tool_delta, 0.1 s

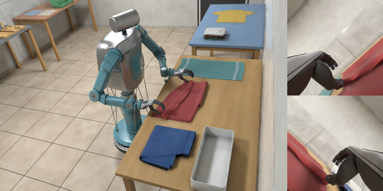R -25 1111 1348, 75 60 -28, 56 -80 -21, 44, tips 15 17 124, 21 76 125, 4 76 125. L 229 1117 1713, 75 60 -28, -56 80 22, 44, tips 15 -18 124, 21 -76 126, 4 -76 125. Base. Camera 1971, -8 58 81, 99 13 0

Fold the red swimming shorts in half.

R500499498500500500499t500500500m500500500 L499501498500500500499t500500500i500500500m500500500 B500500500
